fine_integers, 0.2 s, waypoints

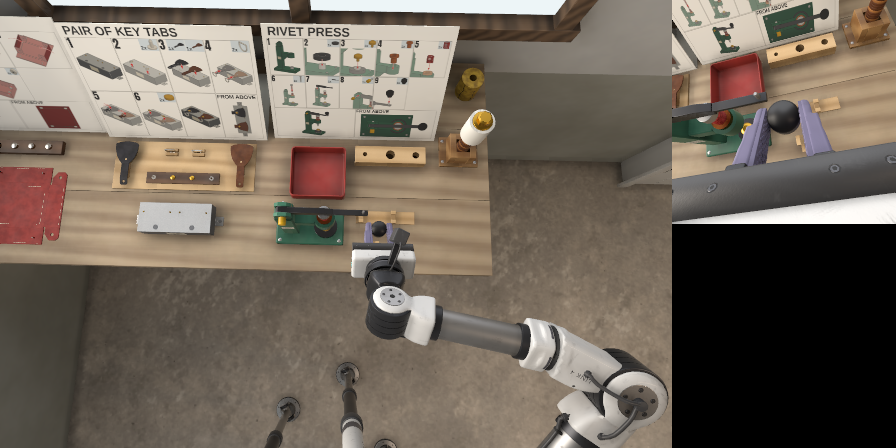R 365 540 229, 33 63 -71, 88 -47 -1, 30. Camera 230 450 1066, 8 16 -98, 89 -45 -1
36537,53982,22920,-22193,-13181,-9143,3031

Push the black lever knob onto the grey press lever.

34152,54835,24217,-22190,-13188,-9158,36
